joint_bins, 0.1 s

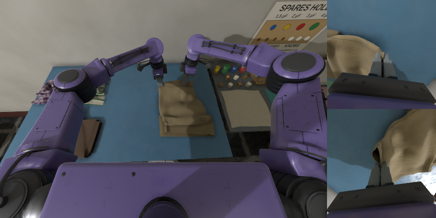R joints 103 23 60 70 -33 -86 -29, 577 -118 898, -13 13 -98, -99 -3 13, 7. L joints 86 12 87 62 -52 -101 -7, 573 17 891, -10 -11 -99, 99 3 -10, 9. Torso joints 735. Base. Head 0 62. Camera 115 0 1432, 47 0 -88, 0 -100 0

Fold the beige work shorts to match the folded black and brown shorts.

130 129 128 131 129 127 129 11 130 129 128 131 130 127 130 14 128 128 128 128 128 128
